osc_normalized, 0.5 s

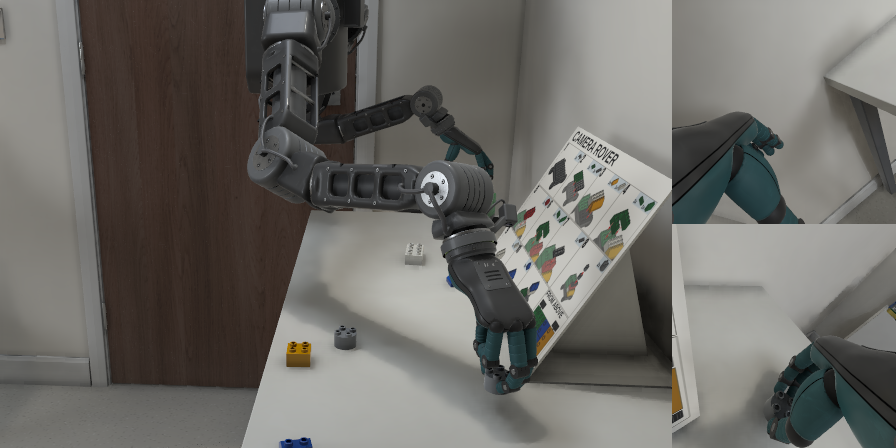R 415 -789 46, -1 1 -100, 53 -85 -1, 27, tips 15 26 124, 24 67 125, 6 68 125, -10 41 63. L 361 231 41, 1 0 -100, -100 0 -1, 96, tips 15 12 123, 21 -106 124, 4 -106 125, -13 -107 122. Base. Camera 359 -1556 449, -17 94 -29, 98 18 1

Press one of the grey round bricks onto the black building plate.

[-0.032, 0.621, 0.153, 0.007, -0.011, 0.526, 0.76, 0.000, 0.000, 0.000, 0.004, -0.006, -0.001, 0.000, 0.000, 0.000, 0.000, 0.006, -0.003, 0.000, 0.000, 0.000, 0.000, 0.000, 0.000, -1.00, 0.000, 0.000, 0.000, 0.000, 0.000, 0.000, 0.000, 0.000, 0.000, 0.000, 0.000, 0.000, 0.000, 0.000, 0.000]
